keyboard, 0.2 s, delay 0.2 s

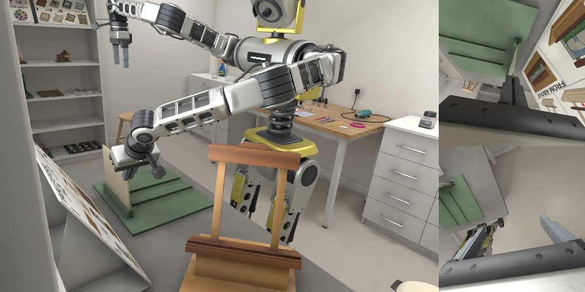R -387 136 1243, 0 100 0, -55 0 84, 110. L -228 376 737, -36 82 45, -78 0 -62, 3. Base. Camera 525, 2 35 94, 100 -5 0

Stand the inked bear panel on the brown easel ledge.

L> r16 x3
